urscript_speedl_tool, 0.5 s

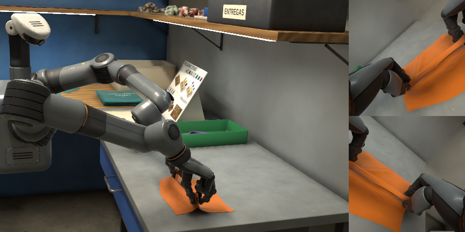R 85 516 1137, 0 100 0, 97 0 26, 0, tips 15 38 122, 24 51 125, 6 57 121, -14 43 56. L 32 517 1314, 0 100 0, -97 0 -26, 0, tips 13 -44 121, 24 -53 126, 6 -61 121, -14 -43 56. Base. Camera 549, 1 24 97, 100 -5 0

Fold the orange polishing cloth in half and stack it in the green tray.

speedl(in_tool([0.002, -0.001, -0.029, 0.00, 0.00, 0.00]), a=5) # right
rq_move(255) # right
set_thumb([0.000, 0.000, 0.000]) # right
set_index([0.000, 0.000, 0.000]) # right
set_middle([0.000, 0.000, 0.000]) # right
set_ring([0.000, 0.000, 0.000]) # right
speedl(in_tool([0.001, -0.001, -0.028, 0.00, 0.00, 0.00]), a=5) # left
rq_move(255) # left
set_thumb([0.000, 0.000, 0.000]) # left
set_index([0.000, 0.000, 0.000]) # left
set_middle([0.000, 0.000, 0.000]) # left
set_ring([0.000, 0.000, 0.000]) # left
set_base([0.000, 0.000, 0.000])
